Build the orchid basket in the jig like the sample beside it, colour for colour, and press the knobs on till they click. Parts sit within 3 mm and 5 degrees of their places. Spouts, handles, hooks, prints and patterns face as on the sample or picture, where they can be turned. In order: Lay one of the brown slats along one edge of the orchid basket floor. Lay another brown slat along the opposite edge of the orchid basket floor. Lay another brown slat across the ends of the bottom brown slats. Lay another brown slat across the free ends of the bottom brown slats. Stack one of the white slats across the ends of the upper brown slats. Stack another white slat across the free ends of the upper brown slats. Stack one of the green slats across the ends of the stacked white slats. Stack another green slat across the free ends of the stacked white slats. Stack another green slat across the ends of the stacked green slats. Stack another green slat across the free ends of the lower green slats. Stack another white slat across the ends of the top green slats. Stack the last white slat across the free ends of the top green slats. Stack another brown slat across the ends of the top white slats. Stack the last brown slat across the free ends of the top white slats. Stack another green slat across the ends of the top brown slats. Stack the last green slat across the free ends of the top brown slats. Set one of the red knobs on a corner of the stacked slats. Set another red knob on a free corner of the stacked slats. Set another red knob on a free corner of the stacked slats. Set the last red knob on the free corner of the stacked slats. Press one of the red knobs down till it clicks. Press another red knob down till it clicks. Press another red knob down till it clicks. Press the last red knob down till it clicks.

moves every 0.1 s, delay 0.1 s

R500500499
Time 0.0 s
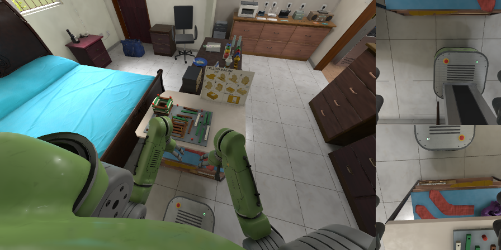C555 R531651294500600500404500529126t518426647i518574647m482574647r482426647e550616225 L473662317500600500596500471126t518574647i518426647m482426647r482574647e451619246

R504499506500503500500t500506500i500494500m500494500r500506500 L501499506
R511499516500507500500t500512500i500489500m500489500r500511500 L503499517500498500500
R518499528500512500500t500511500i500489500m500489500r500511500 L505498531500497500500
R524499538500517500500t500509499i500490499m500490499r500510499 L505497543500497500500
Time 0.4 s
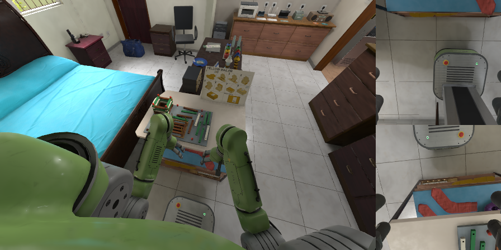C555 R535651301500600500408500538110t518437647i518563647m482563647r482437647e548616231 L474662325500600500596500474126t518574647i518426647m482426647r482574647e454619254

R527499543500519500500t500506500i500489500m500489500r500511500 L502494550500496500500
R528498543501519500500t500505500i500489500m500489500r500511500 L497490551501496500500
R528497543501519499500t500505500i500488500m500488500r500512500 L490486548501496500500
R528497542501519499500t500507500i500489500m500489500r500511500e505492539 L481483543501496500500e502495524
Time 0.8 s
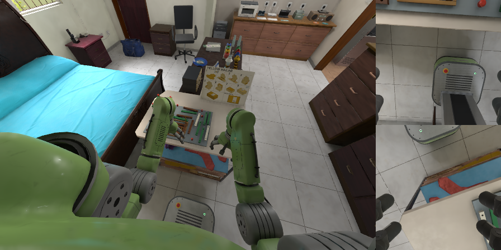C555 R549650321500600499425501566086t518446647i518548647m482548647r482452647e548615247 L472658348500600499598500480126t518574647i518426647m482426647r482574647e458616273

R527497541501520499500t500508500i500489500m500489500r500511500e507488538 L472479535501496500500e499498518
R527497541502520499500t500508500i500488500m500488500r500512500 L464475527501496500500
R527498542502519500500t500509500i500488500m500488500r500512500 L459474518500496500500
R528497543501519500500t500509500i500488500m500488500r500512500 L457475510500496500500
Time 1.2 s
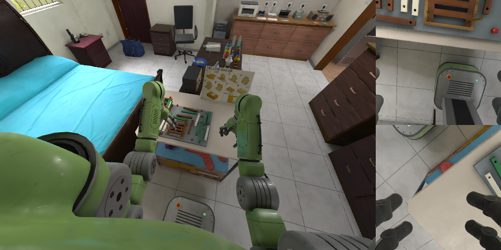C555 R561650340499600499447501585061t518457647i518534647m482534647r482466647e553611265 L456648359501600500599499486126t518574647i518426647m482426647r482574647e455610285

R528497542501519499500t500509500i500488500m500488500r500512500 L464480503500496501500e490479505
R528497541502519499500t500511500i500493500m500493500r500507500 L474484500
R524498535502517500500t500512500i500494500m500494500r500506500 L485491498500499501500
R518498526501513500500t500512500i500496500m500496500r500504500 L494496498
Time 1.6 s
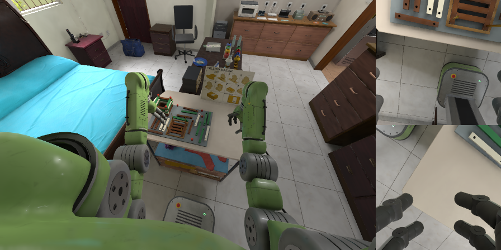C555 R573649356499600499471501596038t518471647i518524647m482524647r482476647e559608282 L446643360500600500599500489126t518574647i518426647m482426647r482574647e452603286

R511499515501507499500t500504499i500493498m500493498r500507498
R504499505502503499500t500513496i500479493m500479493r500521493
Rt500502500i500499500m500499500r500501500
R499499498501500500500t500509498i500492497m500492497r500508497
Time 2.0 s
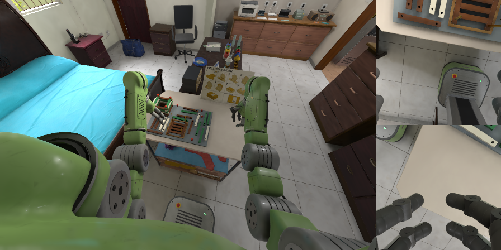C555 R574649359500600500476500597018t518479645i518514644m482514644r482486644e560607286 L446643360500600500599500489126t518574647i518426647m482426647r482574647e452603286

Rt500498502i500510503m500510503r500490503
hold
L501499499
R500500498r500496501
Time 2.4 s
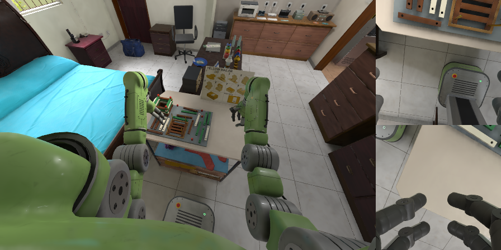C555 R574649360500600500476500597026t518479647i518520646m482520646r482480646e560607286 L446642360500600500599500489126t518574647i518426647m482426647r482574647e452603286

Rt500499500 L501499498
hold
hold
hold
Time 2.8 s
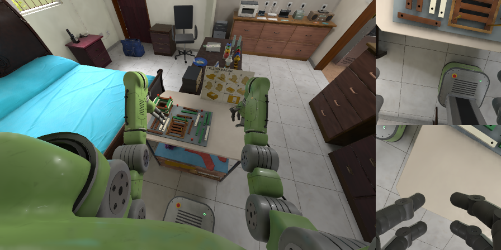C555 R574649359500600500476500597027t518478647i518521646m482521646r482478646e560607286 L446642360500600500599500489126t518574647i518426647m482426647r482574647e452603286

B500501500
B504506500
B509515500
B515526500
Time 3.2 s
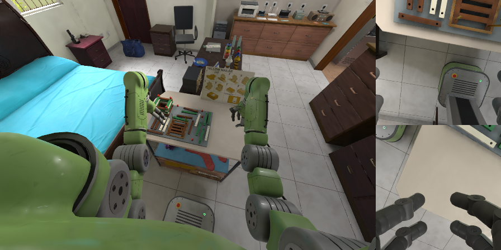C555 R574649360499600501476499597027t518478647i518521646m482521646r482478646e559607287 L445642361499600500599501489126t518574647i518426647m482426647r482574647e451603287

L495502503500500499500 B520536500
B525544500
L495502502 B529549500
B531553500
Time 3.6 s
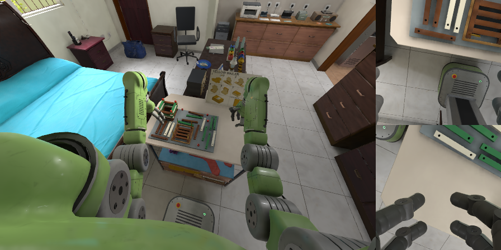C555 R574649360500600500476500597027t518478647i518521646m482521646r482478646e563607284 L446642360500600500599500489126t518574647i518426647m482426647r482574647e454603284

B532556500
B532555500
B531553500
B529549501
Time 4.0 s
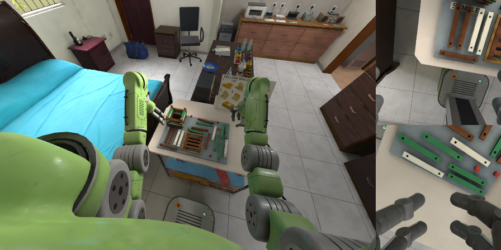C555 R574649359500600500476500597027t518478647i518521646m482521646r482478646e561607285 L446642359500600500599500489126t518574647i518426647m482426647r482574647e452603286

B526545501
B521538500
B516528500
B511518500
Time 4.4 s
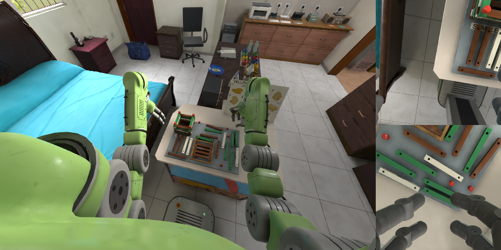C555 R575650358500600500476501597027t518478647i518521646m482521646r482478646e563607283 L447643358501600500599499489126t518574647i518426647m482426647r482574647e455603283

B505508500
B501502500
B500500500
B501502500
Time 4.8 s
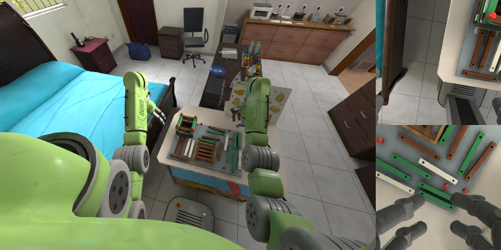C555 R574649359500600500476500597027t518478647i518521646m482521646r482478646e560608286 L446642359500600500599500489126t518574647i518426647m482426647r482574647e451603286

B502503500
B502504500
B503505500
B504506500
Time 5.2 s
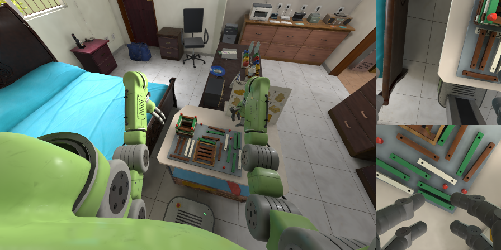C555 R574649359500600500476500597027t518478647i518521646m482521646r482478646e560607286 L446642360500600500599500489126t518574647i518426647m482426647r482574647e452603286

B504506500
B503507500
B504507500
B505508500
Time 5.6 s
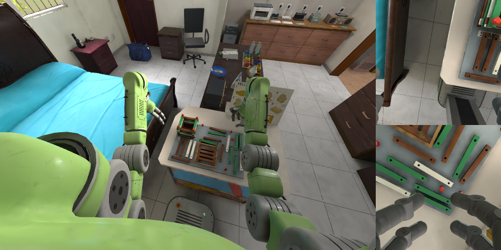C555 R574649359500600500476500597027t518478647i518521646m482521646r482478646e560607286 L446642360500600500599500489126t518574647i518426647m482426647r482574647e452603286

R500499499 B505508500
B505509500
B505509500
B505509500
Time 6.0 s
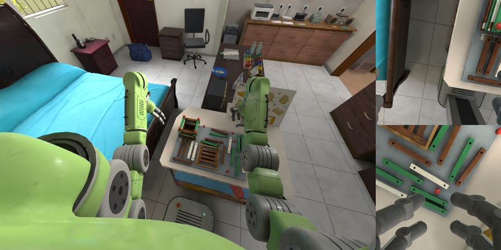C555 R574649359500600500476500597027t518478647i518521646m482521646r482478646e560607286 L446642360500600500599500489126t518574647i518426647m482426647r482574647e452603286

B505509500
B505509500
B505509500
B505509500
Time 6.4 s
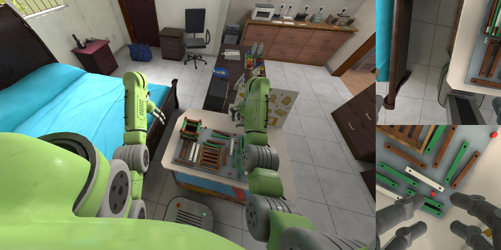C555 R574649359500600500476500597027t518478647i518521646m482521646r482478646e560607286 L446642360500600500599500489126t518574647i518426647m482426647r482574647e452603286

B505509500
B505509500
B505508500
B505507500
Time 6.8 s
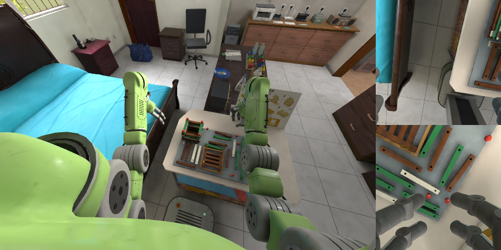C555 R574649359500600500476500597027t518478647i518521646m482521646r482478646e561607285 L446642359500600500599500489126t518574647i518426647m482426647r482574647e452603285

B504507500
B503506500
B503505500
B503505500
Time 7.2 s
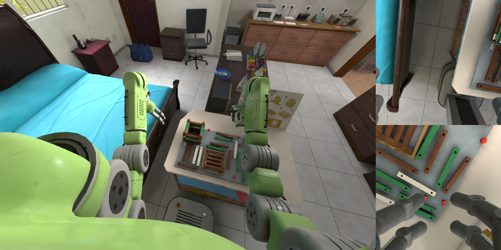C555 R574649359500600500476500597027t518478647i518521646m482521646r482478646e560607286 L446642359500600500599500489126t518574647i518426647m482426647r482574647e452603286

B503504500
B502503500
B501502500
B501502500
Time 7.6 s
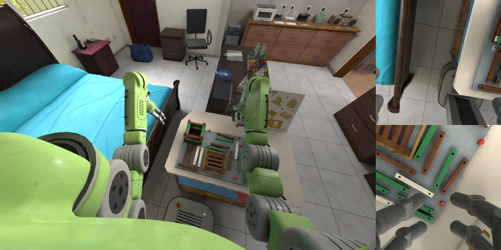C555 R574649359500600500476500597027t518478647i518521646m482521646r482478646e560607286 L446642359500600500599500489126t518574647i518426647m482426647r482574647e452603286

hold
hold
hold
B500501500
hold
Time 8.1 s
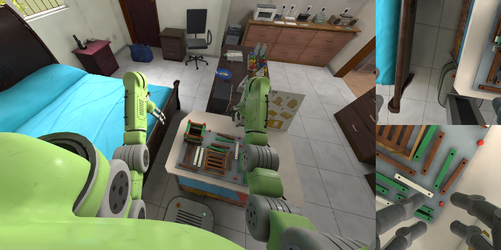C555 R574649359500600500476500597027t518478647i518521646m482521646r482478646e560607286 L446642360500600500599500489126t518574647i518426647m482426647r482574647e451603286

B501502500
B502503500
hold
B502503500
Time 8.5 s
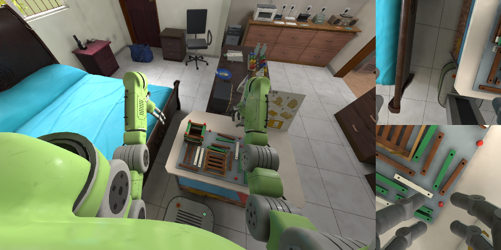C555 R574649359500600500476500597027t518478647i518521646m482521646r482478646e560607286 L446642360500600500599500489126t518574647i518426647m482426647r482574647e452603286

B502503500
B502504500
B502504500
B502504500
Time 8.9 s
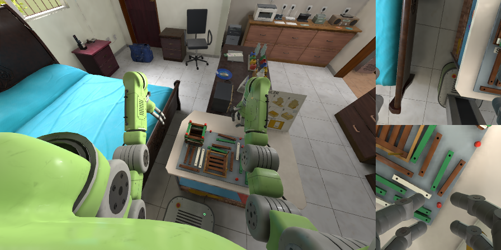C555 R574649359500600500476500597027t518478647i518521646m482521646r482478646e560607286 L446642359500600500599500489126t518574647i518426647m482426647r482574647e451603286

B502504500
B503504500
B503504500
B503505500
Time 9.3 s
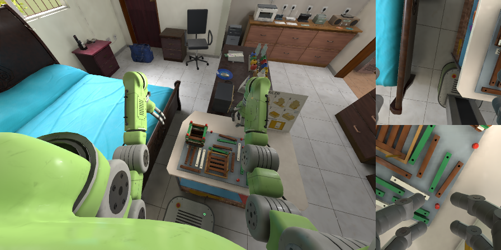C555 R574649359500600500476500597027t518478647i518521646m482521646r482478646e560607286 L446642360500600500599500489126t518574647i518426647m482426647r482574647e452603286

B503505500
B503505500
B502504500
B502504500
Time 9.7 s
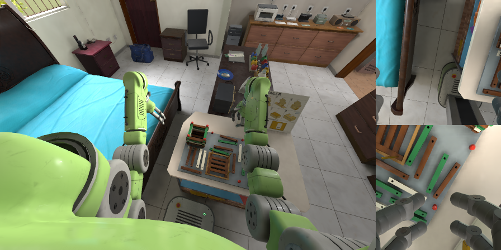C555 R574649359500600500476500597027t518478647i518521646m482521646r482478646e560607286 L446642359500600500599500489126t518574647i518426647m482426647r482574647e452603286

B502504500
B503505500
B503505500
B502504500
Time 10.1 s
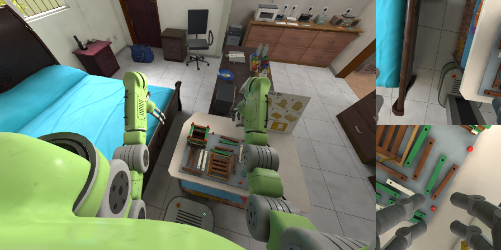C555 R574649359500600500476500597027t518478647i518521646m482521646r482478646e560607286 L446642360500600500599500489126t518574647i518426647m482426647r482574647e451603286

B502503500
B502503500
B502503500
B502503500
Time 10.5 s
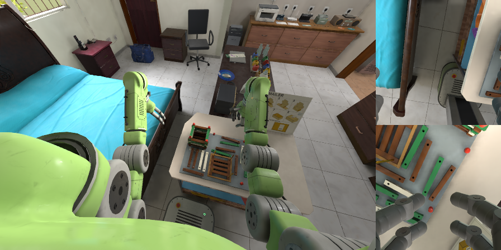C555 R574649359500600500476500597027t518478647i518521646m482521646r482478646e560607286 L446642359500600500599500489126t518574647i518426647m482426647r482574647e452603286

B502503500
B501502500
B501502500
hold
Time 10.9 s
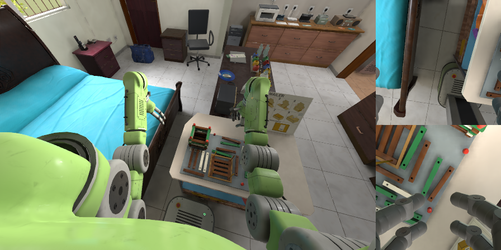C555 R574649359500600500476500597027t518478647i518521646m482521646r482478646e560607286 L446642359500600500599500489126t518574647i518426647m482426647r482574647e452603286

hold
B500501500
hold
hold
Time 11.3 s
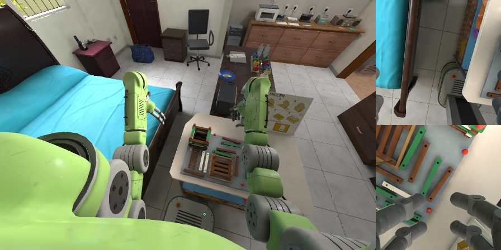C555 R574649359500600500476500597027t518478647i518521646m482521646r482478646e560607286 L446642359500600500599500489126t518574647i518426647m482426647r482574647e451603286

hold
R500502499 L500502499
R500508498e500508501 L501508499e500509502
R500516498e500516501 L501515498e500516501
